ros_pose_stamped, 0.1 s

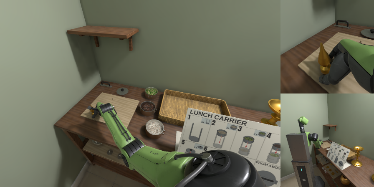R 731 -50 28, 32 53 -79, 86 -51 1, 31, tips 15 15 124, 15 78 125, 6 43 74, -10 41 66. Base. Head -33 40. Camera 121 -46 641, 64 -42 -64, -55 -84 0
pose: {position: {x: 0.7311, y: -0.0502, z: 0.0276}, orientation: {x: -0.820, y: -0.471, z: -0.283, w: 0.158}}
gripper: {position: 0.0306}
thumb: {thumb_x: 0.0153, thumb_y: 0.0151, thumb_z: 0.1244}
index: {index_x: 0.0151, index_y: 0.0779, index_z: 0.1253}
middle: {middle_x: 0.0057, middle_y: 0.0434, middle_z: 0.0740}
ring: {ring_x: -0.0101, ring_y: 0.0405, ring_z: 0.0655}
base: {forward: 0.0000, left: 0.0000, turn_left: 0.000}
head: {pan: -0.577, tilt: 0.699}

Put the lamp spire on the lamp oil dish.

pose: {position: {x: 0.7311, y: -0.0502, z: 0.0276}, orientation: {x: -0.821, y: -0.471, z: -0.283, w: 0.158}}
gripper: {position: 0.0213}
thumb: {thumb_x: 0.0153, thumb_y: 0.0221, thumb_z: 0.1244}
index: {index_x: 0.0151, index_y: 0.0729, index_z: 0.1253}
middle: {middle_x: 0.0057, middle_y: 0.0434, middle_z: 0.0741}
ring: {ring_x: -0.0101, ring_y: 0.0407, ring_z: 0.0647}
